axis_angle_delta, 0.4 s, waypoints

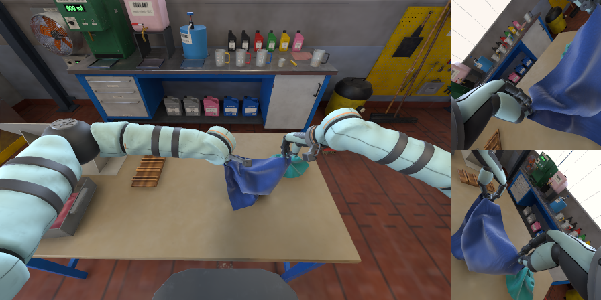R 456 -202 1090, 0 0 -100, 90 44 0, 0, tips 13 39 103, 19 46 105, 2 42 104. L 462 -5 1047, 0 0 -100, -99 12 0, 0, tips 12 -40 102, 19 -46 104, 4 -48 105. Base. Head 0 45. Camera 86 -2 1504, 69 0 -72, 0 -100 0

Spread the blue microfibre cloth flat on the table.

right position: 1.3 1.8 2.9; rotation: 0.01 -0.02 -1.00 8.6; thumb: 0.5 3.1 -2.0; index: -0.3 -2.4 -1.3; middle: 0.3 -0.9 -0.6
left position: 0.8 3.1 3.9; rotation: 0.18 0.01 0.98 2.2; thumb: 0.6 -2.7 -1.8; index: -0.3 2.0 -1.1; middle: 0.0 1.2 -0.6
base: 0.0 0.0 0.0
